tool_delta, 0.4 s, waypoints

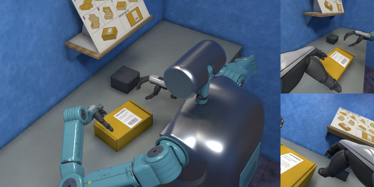R 7 1153 1344, -65 76 1, -64 -56 53, 46, tips 15 15 124, 22 76 126, 4 77 125. L -145 1110 1109, 63 76 12, 34 -13 -93, 96, tips 15 10 124, 21 -104 125, 4 -105 125. Base. Camera 2138, 0 65 76, 100 1 0

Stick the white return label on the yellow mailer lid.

R486508495500500500499t500501500i500500500m501500500 L494515488499500500500t500499500i500500500m500500500
